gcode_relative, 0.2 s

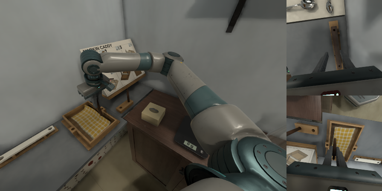R 604 -45 155, 30 12 -95, -39 92 0, 15. L 539 526 79, 8 3 -100, 92 38 9, 51. Base. Camera 128 -44 533, 67 -41 -62, -53 -85 0

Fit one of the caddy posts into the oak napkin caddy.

T1 G91 G1 X2.5 Y49.0 Z0.2 A0.0 B0.0 C0.0 S0.0
